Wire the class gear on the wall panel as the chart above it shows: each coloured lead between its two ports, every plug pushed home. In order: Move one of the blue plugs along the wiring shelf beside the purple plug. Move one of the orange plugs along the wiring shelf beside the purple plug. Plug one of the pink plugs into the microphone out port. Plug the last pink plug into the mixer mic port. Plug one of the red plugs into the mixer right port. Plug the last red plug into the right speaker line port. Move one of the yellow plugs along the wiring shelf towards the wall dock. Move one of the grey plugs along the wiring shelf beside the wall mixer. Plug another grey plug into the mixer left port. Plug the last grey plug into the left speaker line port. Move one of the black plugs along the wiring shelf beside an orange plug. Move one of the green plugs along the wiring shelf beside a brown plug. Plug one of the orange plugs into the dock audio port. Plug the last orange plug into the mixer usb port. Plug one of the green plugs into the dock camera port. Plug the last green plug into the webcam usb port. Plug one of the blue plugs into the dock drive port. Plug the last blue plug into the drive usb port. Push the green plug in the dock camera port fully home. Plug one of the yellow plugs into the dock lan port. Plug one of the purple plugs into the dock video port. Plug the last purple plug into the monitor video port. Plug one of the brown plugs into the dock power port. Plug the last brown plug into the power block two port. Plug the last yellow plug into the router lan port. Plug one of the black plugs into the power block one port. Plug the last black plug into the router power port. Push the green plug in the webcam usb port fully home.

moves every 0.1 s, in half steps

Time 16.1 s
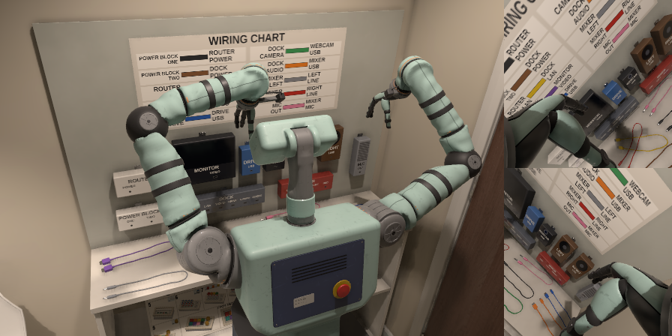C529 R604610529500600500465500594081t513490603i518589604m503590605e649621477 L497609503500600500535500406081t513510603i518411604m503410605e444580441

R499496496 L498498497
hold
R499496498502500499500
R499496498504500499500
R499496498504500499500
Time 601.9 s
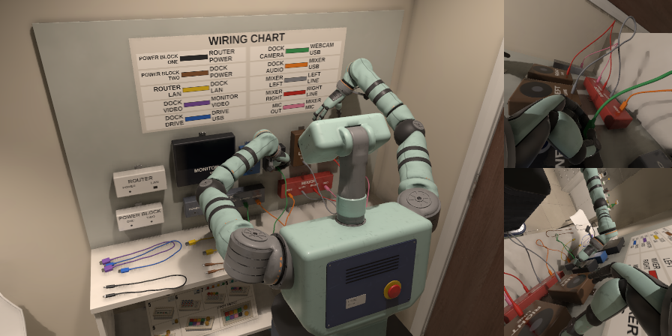C529 R573626575498594535409513460081t513490603i518589604m503590605e626616517 L527673560479589539411500454003t515472590i516451591m505463559e473648476

Lm500500497
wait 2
Lt503480487m500500498
L498498497501504497500
L496496498498510494500
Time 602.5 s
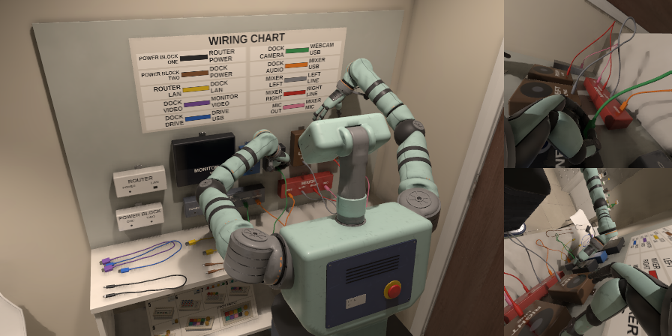C529 R573626575498594535409513460081t513490603i518589604m503590605e626616517 L527673560480590540411501455002t515472590i516452592m505463555e473648476

L496494498497512492500m500499498
L496494498498510494500
L494494499499506496500
L494496502
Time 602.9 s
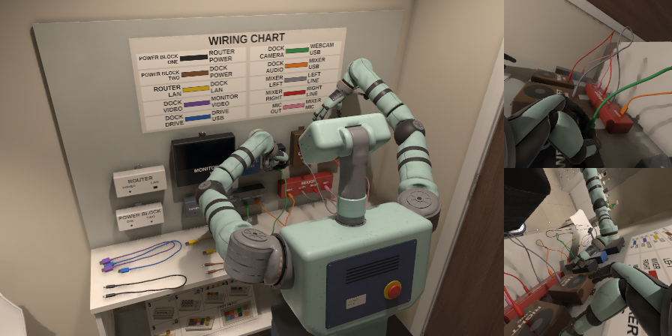C529 R573626575498594535409513460081t513490603i518589604m503590605e626616517 L527673560487591539408504461003t516472590i516451592m505462553e472649476

L495496503
L493496505
L492498506
L492498506
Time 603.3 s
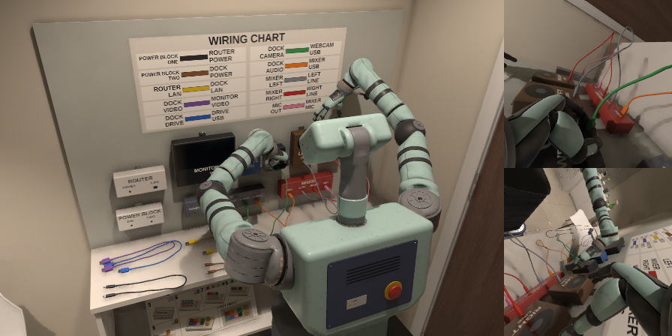C529 R573626575498594535409513460081t513490603i518589604m503590605e626616517 L527673561488591539408504462003t518472590i516452592m505462553e473649476

L491498508
hold
L492498506
L492496506t498481488i504520485
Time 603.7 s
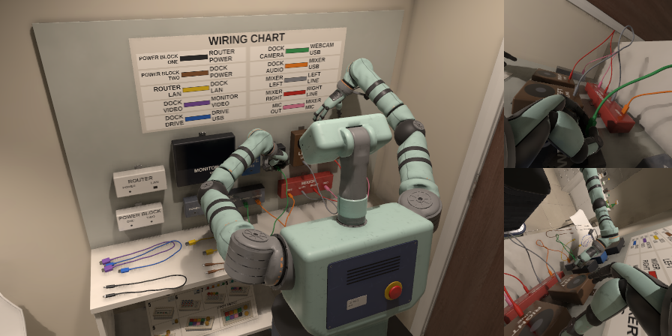C529 R573626575498594535409513460081t513490603i518589604m503590605e626616517 L527673562488591539408504462003t519472590i516452592m505462553e474649477

hold
hold
hold
Lt499480488i504521485
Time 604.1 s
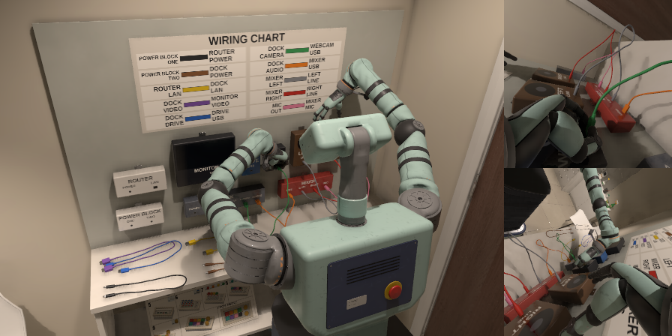C529 R573626575498594535409513460081t513490603i518589604m503590605e626616517 L527673562488591539408504462001t518471589i516452592m505462553e474649477

hold
hold
hold
hold
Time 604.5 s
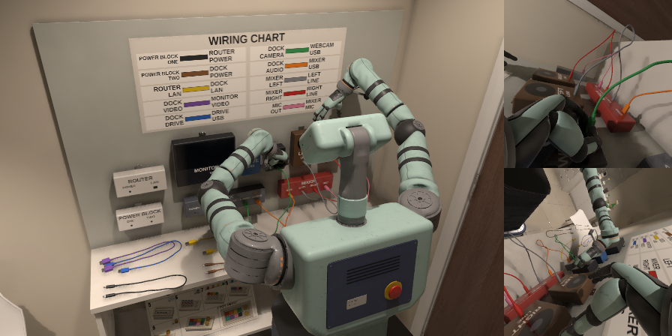C529 R573626575498594535409513460081t513490603i518589604m503590605e626616517 L527673562488591539408504462000t518470589i516452592m505462553e474649477

Li505522483
hold
hold
L493498500500502500500
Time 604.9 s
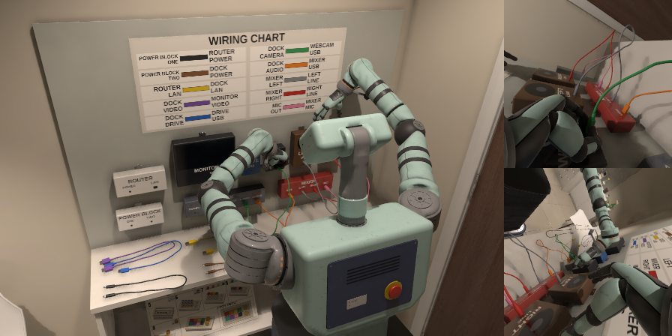C529 R573626575498594535409513460081t513490603i518589604m503590605e626616517 L527673562488591539408504462000t518470589i515452592m505462553e474649477

L493498500500508500500
L492498498500512500500t498481489
L489498498500514500500
L490498500500514500500
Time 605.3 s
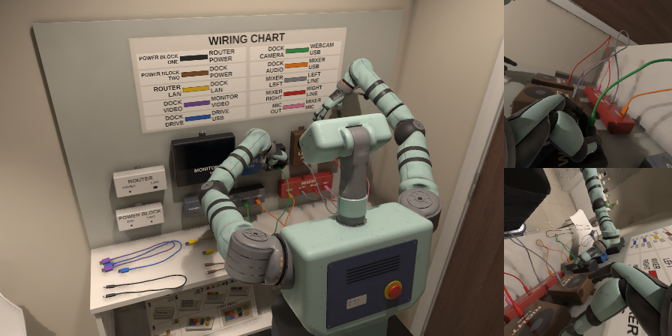C529 R573626575498594535409513460081t513490603i518589604m503590605e626616517 L527673562491591540405504470000t518469589i515452592m505462553e474650477

L490498500500510500500
L488498501500506500500
L489498502
L489498505
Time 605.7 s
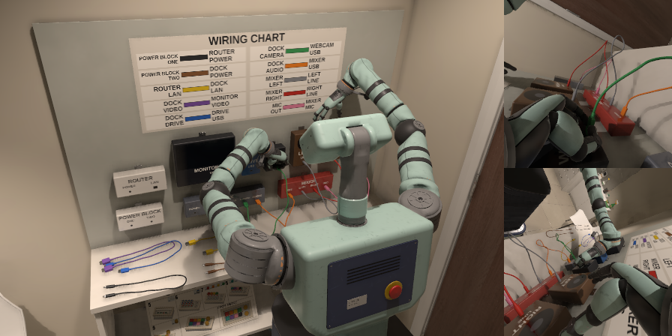C529 R573626575498594535409513460081t513490603i518589604m503590605e626616517 L526673562494591541403505475000t518469589i515451592m505462553e475650477

hold
L487496506
L488498508
L488498508t497483490i506522482
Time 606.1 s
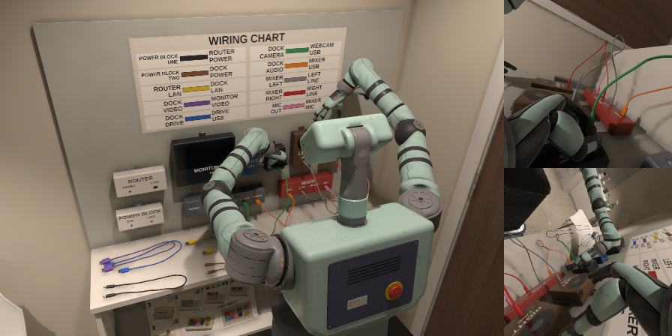C529 R573626575498594535409513460081t513490603i518589604m503590605e625616517 L526673562494591541403504475000t519469589i515452592m505462553e476650477

hold
Lt499482488i505522484
hold
hold
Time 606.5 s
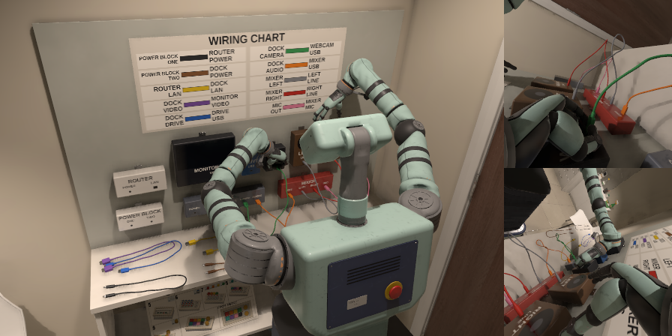C529 R573626575498594535409513460081t513490603i518589604m503590605e625616517 L526673563494591541403504475000t519469589i515451592m505462553e476650477

hold
R488480482502502499500 L496498498t499489494i503514491
R479460466504506499500 L500498493t500498499i501503499
R472446452507508500500 L500498493502500499500t500501500i500499500
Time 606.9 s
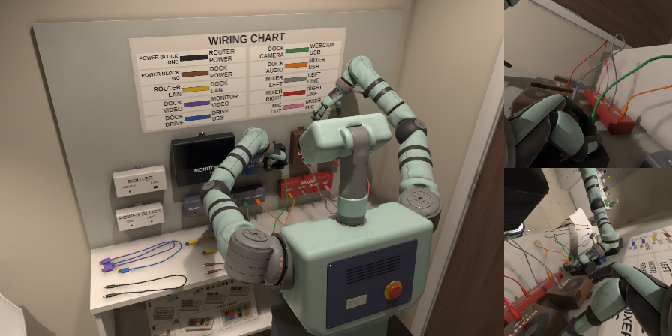C529 R571624573499593536409514461081t513490603i518589604m503590605e627614516 L526673563494591541403504475000t519469589i515451593m505462553e475650477

R469438444507508500500 L498494494t500501500i500499500
R466432441506508501500 L500486490t500502500i500499500
R465432439506510501500 L503474486t500502500i500499499
R460432442507510500500 L502462479t498505500i499495499m500501503
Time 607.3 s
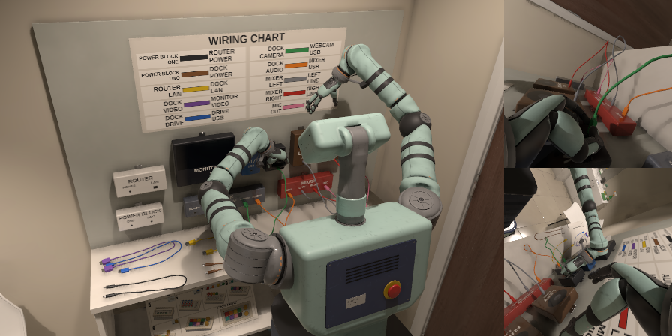C529 R564611562501591541406515468081t513490603i518589604m503590605e627607513 L526672562494591541403505475004t519472589i515449593m505462553e474649477

R455434446507510500500 L504452471t497505501i499495499m500500505
R450434449507510500500 L509440460t497503501i500497499m500500505
R446436453508510502500 L515436451500496500500t497501501m500500505
R445436455508512502500 L514446442502486503500m500501504
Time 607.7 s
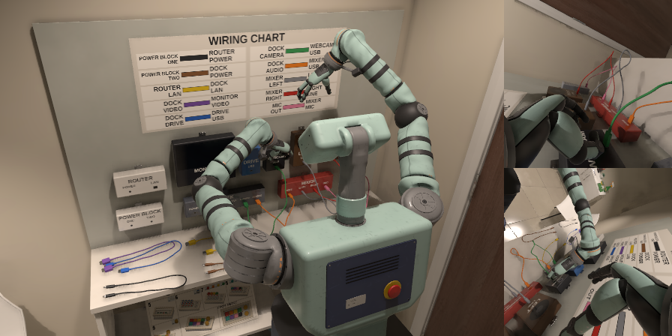C529 R553595550505589546404517478081t513490603i518589604m503590605e619598509 L529659553493591542404505474010t516476590i515445592m505463558e469644475

R444436458510512500500 L507460437505476507500m500501504
R444438458510512500500 L504476439505470507500
R446442460510512500500 L502484443505468507500
R455450466507510500500 L501486446505470507500
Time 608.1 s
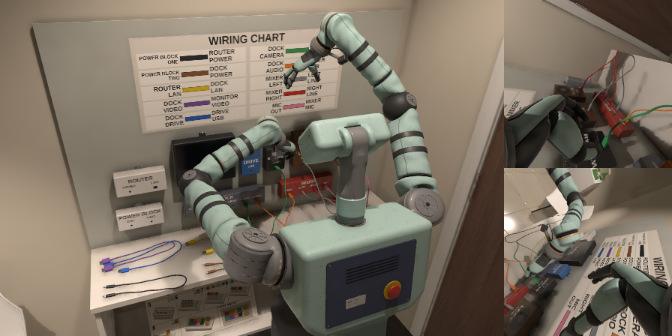C529 R542583542510586550402518487081t513490603i518589604m503590605e606588502 L529653542481589543410502456009t515476591i515445591m505464562e462636471

R467460474506508501500 L502486453505472507500
R483478485 L502490472502482503500e494470492
R497492495503500501500 Le498488497
hold
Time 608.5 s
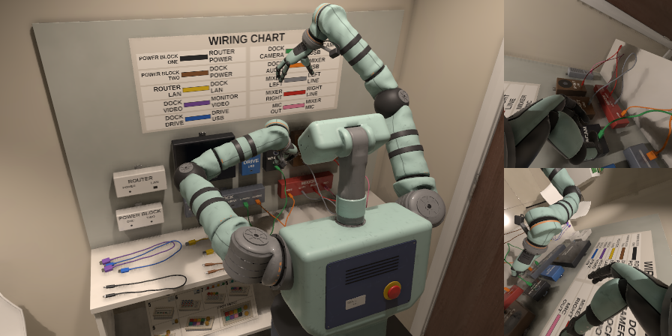C529 R536576538512584553402519493081t513490603i518589604m503590605e600585497 L529651534471586541419501442009t515476591i515445591m505464562e460630469

hold
L501498497
hold
R504496495
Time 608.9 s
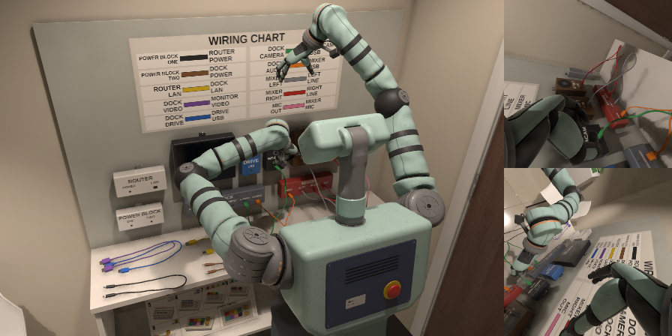C529 R536576538512584553402518492081t513490603i518589604m503590605e600585497 L529652534471587541418500442009t515476591i515445591m505464562e460630469

hold
hold
hold
hold
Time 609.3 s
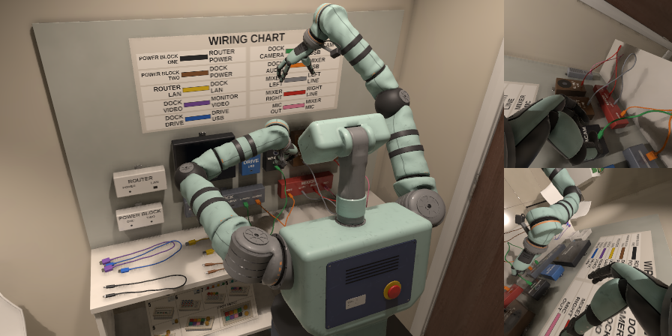C529 R536576538512584553402518492081t513490603i518589604m503590605e600585497 L529652534471587541418500442009t515476591i515445591m505464562e460630469

hold
B500503500
B500513500
B500527499
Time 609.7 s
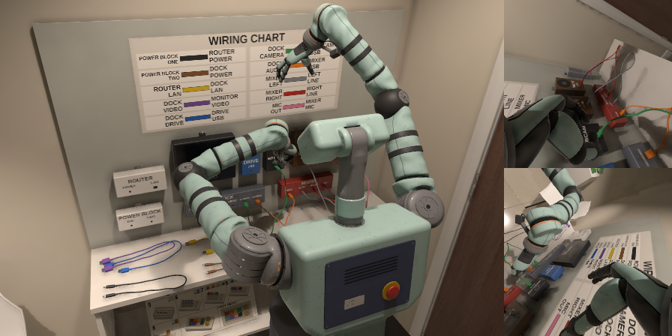C529 R536576538511584553402518492081t513490603i518589604m503590605e598585497 L528652534471587541418500442009t515476591i515445591m505464562e458630468

B500540499
R479496488 B501550499
B501557499
B500559499
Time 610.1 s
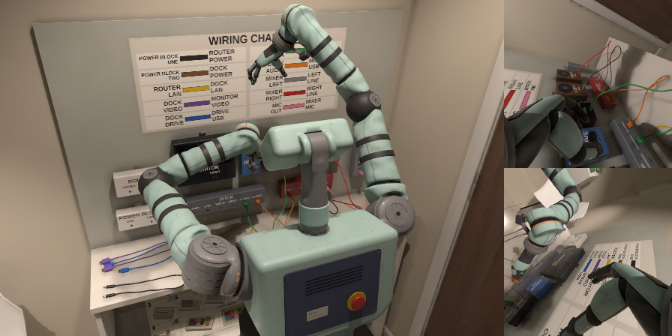C529 R514576530512584553402519493081t513490603i518589604m503590605e578584489 L507652526472587541418501442009t515476591i515445591m505464562e438631461

B500556499
B500550499
B500541499
B500530499
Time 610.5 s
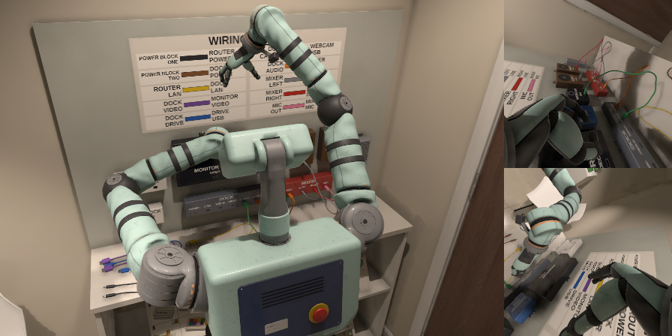C529 R494576522512584553402519493081t513490603i518589604m503590605e558585482 L486652518472587541418501443009t515476591i515445591m505464562e418630454

B500516499
hold
hold
hold
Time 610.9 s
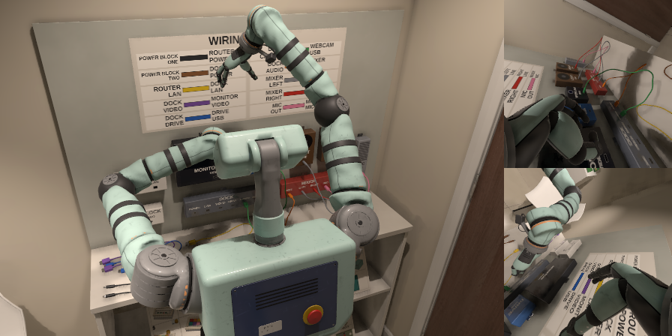C529 R492576522512584553402518493081t513490603i518589604m503590605e555585480 L484652518472587541418500443009t515476591i515445591m505464562e415630453

hold
hold
hold
hold
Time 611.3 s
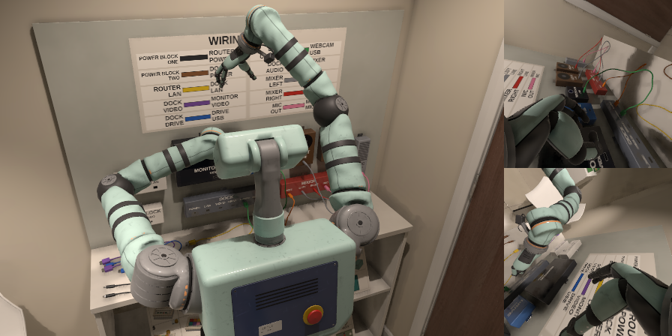C529 R491576521512584553402519493081t513490603i518589604m503590605e555585480 L483652517472587541418501443009t515476591i515445591m505464562e414630453

hold
hold
L495498496500498500500t500501500
L458500481501488502500t499502500i499498500
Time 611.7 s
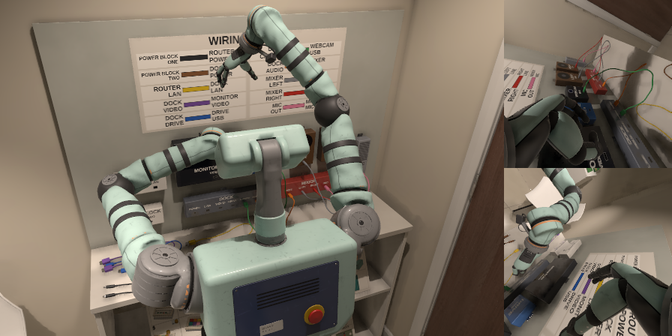C529 R492576521512584553402518493081t513490603i518589604m503590605e555585480 L482652517471587541419500441010t515476591i515445591m505464562e414630453

L420504465502478503500
L404504459504474502500t500502500
L400504460503472505500
L401504461503470505500
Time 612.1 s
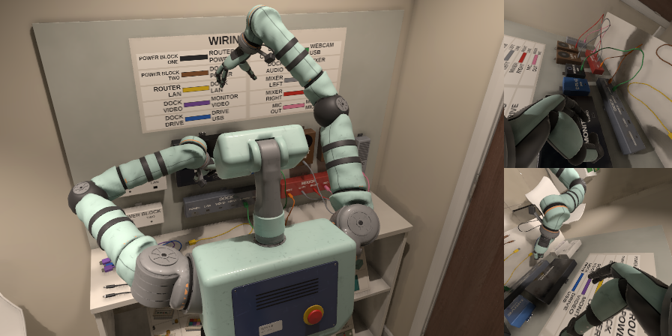C529 R491576521512584553402519493081t513490603i518589604m503590605e555585480 L460653509461584537432501427013t514478591i514443592m505464562e401629441

L403504462502470503500
L404506459501472504500
L402506460502472506500
L402504460503472505500
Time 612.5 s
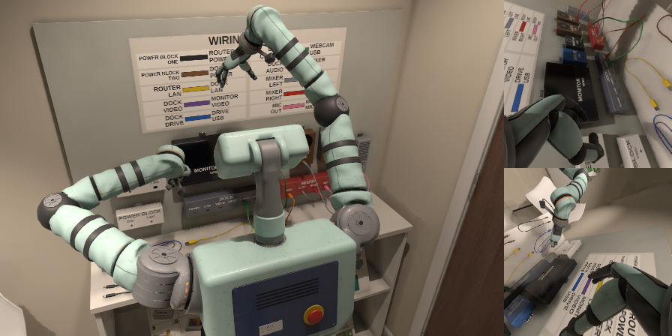C529 R491576521512584553402518493081t513490603i518589604m503590605e555585480 L439655500452582530449501414013t514479591i514443592m505464562e390628426

L402504460503472505500
L403504462501470504500
L403504462501470504500
L403506462503472505500
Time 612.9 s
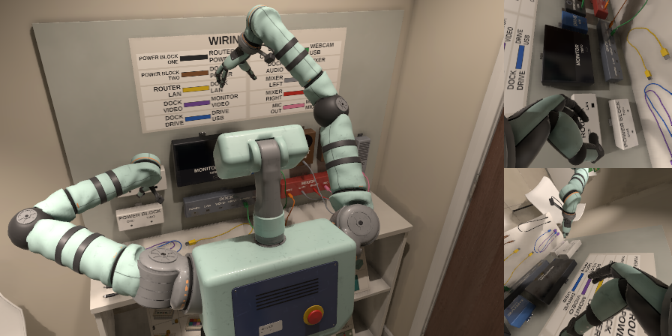C529 R491576521512584553402518493081t513490603i518589604m503590605e555585480 L416657492444580520469502405013t514479591i514443592m505464562e384627410

L405510464503472505500
L413526465502468503500
L426548471502466503500
L451574482501468504500
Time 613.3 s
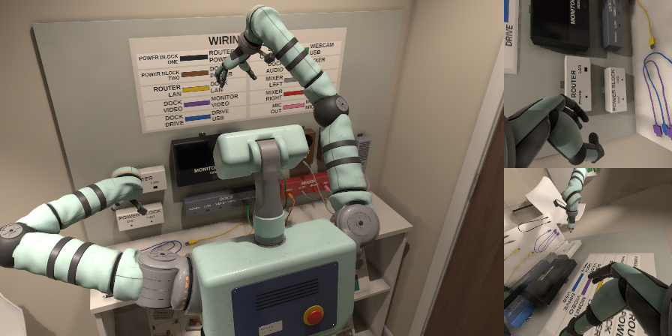C529 R491576521512584553402519493081t513490603i518589604m503590605e555585480 L399663486440579510489504401013t514479591i514443592m505464562e381628397

L475594493499468503500
L494602499501472502500
L503604501501474502500
L504602499498476501500
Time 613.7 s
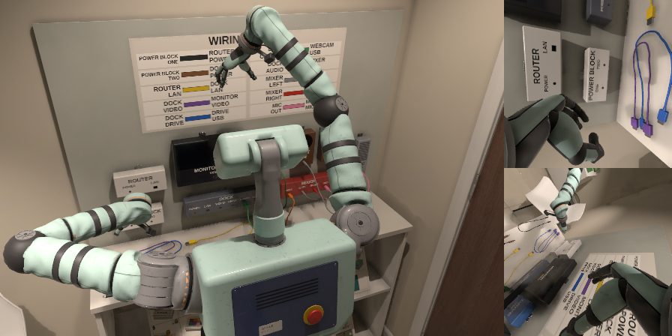C529 R491576521512584553402519493081t513490603i518589604m503590605e555585480 L395689484438579494514504401013t514479591i514443592m505464562e381639404

L504602499500478500500
L504602499500484500500e509560535
L504602499500492500500e511556526
L503590501
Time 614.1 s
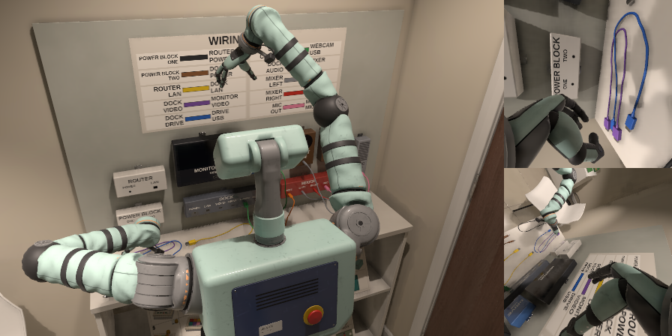C529 R491576521512584553402519493081t513490603i518589604m503590605e554585480 L395710484439579488524503403013t514479591i514443592m505464562e383652411

L503572498
L503540498
hold
hold
hold
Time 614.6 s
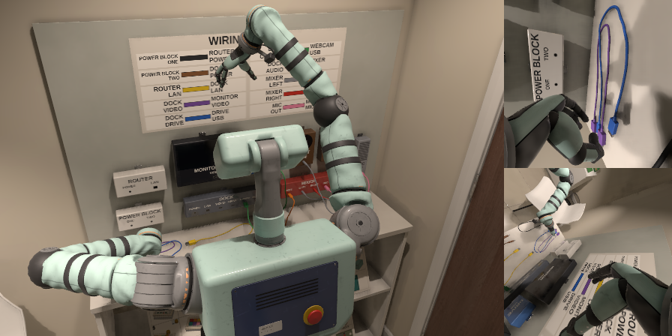C529 R491576521512584553402519493081t513490603i518589604m503590605e555585480 L395720484439579488524503403013t514479591i514443592m505464562e384658412

hold
hold
L504496499
L506496501
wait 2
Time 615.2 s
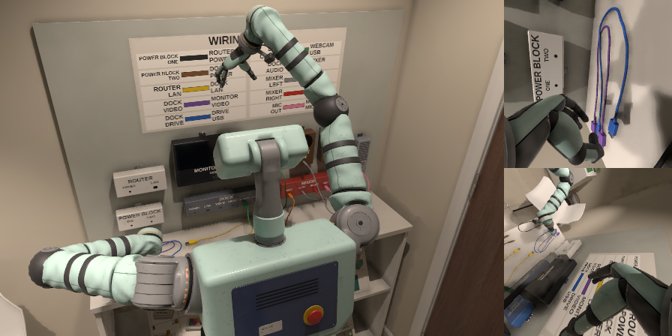C529 R491576521512584553402519493081t513490603i518589604m503590605e555585480 L396720485439579488524503403013t514479591i514443592m505464562e384658413

hold
L498516497500498500500
L492536496500496500500
L495536496
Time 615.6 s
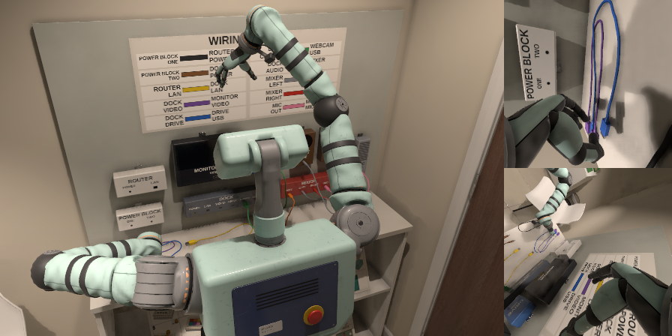C529 R491576521512584553402519493081t513490603i518589604m503590605e555585480 L395725484440579487525503403013t514479591i514443592m505464562e385661413

L499528498
L502522499
L502516499
L502512499
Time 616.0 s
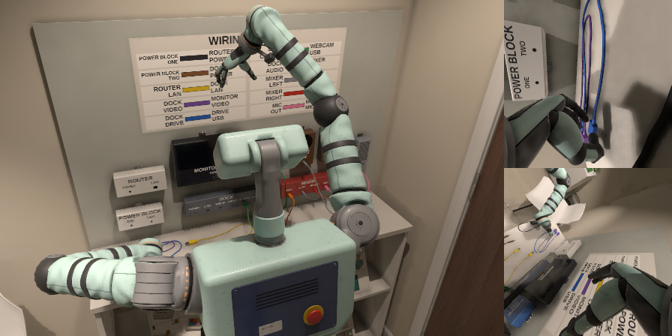C529 R491576521512584553402519493081t513490603i518589604m503590605e555585480 L394730484440579487525503403013t514479591i514443592m505464562e386664413

L502508499
L503502498
L502500499500498500500
L502500499
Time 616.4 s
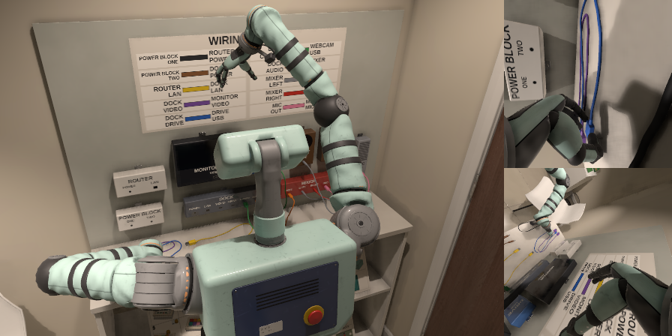C529 R491576521512584553402518493081t513490603i518589604m503590605e554585480 L395731484440579487526503403012t513478590i514443591m505464562e386665413

hold
Lt501498501i500503500
Lt502496500i501505500
hold
Lt502496500i501505500
Li500505500
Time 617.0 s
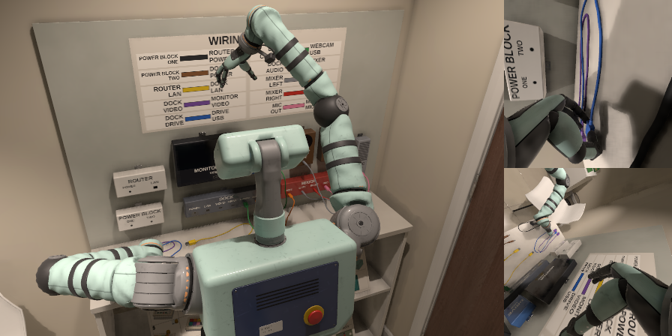C529 R491576521512584553402519493081t513490603i518589604m503590605e554585480 L395731484440579487526504404007t514475590i515447591m505464562e386665413

hold
Lt500501500i500501500
Lt501497498i501504497m500500498
Lt501493497i501508496m500500497
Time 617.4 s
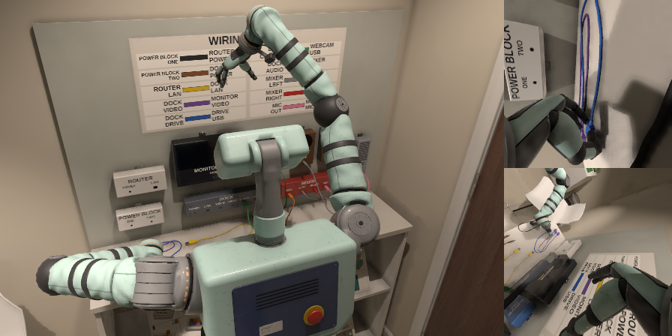C529 R491576521512584553402519493081t513490603i518589604m503590605e554585480 L395731485440579487526504404006t514475590i515448591m505464562e386665413

Lt502491496i502509495
Lt502491497i502510496m500500497
Lm500500497
Lt502490496
Lm500500497
